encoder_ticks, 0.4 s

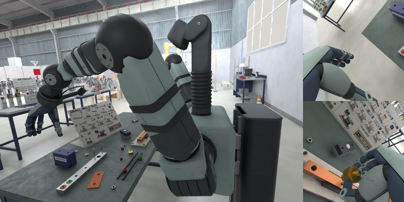R joints 158 11 -50 112 -30 -10 -18, 440 -470 193, 0 0 -100, 97 -24 0, 13, tips 13 21 91, 14 56 92, 6 38 52, -8 36 46. L joints 166 20 30 99 42 -30 -18, 522 193 340, 0 0 -100, -100 0 0, 81, tips 13 10 103, 18 -89 104, 3 -89 105, -11 -90 102. Torso joints 720. Base. Camera 42 542 518, 32 -93 -19, -95 -31 -6
3851,2169,1477,3325,1707,1929,1838,13,13,21,91,14,56,92,6,38,52,-8,36,46,3940,2279,2389,3173,2523,1707,1841,81,13,10,103,18,-89,104,3,-89,105,-11,-90,102,720,0,0,2048

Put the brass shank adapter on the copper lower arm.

3716,2206,1572,3325,1743,2075,1864,0,14,30,88,17,46,87,6,38,53,-8,35,47,3941,2279,2389,3174,2523,1707,1841,81,13,10,103,18,-89,104,3,-89,105,-11,-90,102,720,0,0,2048
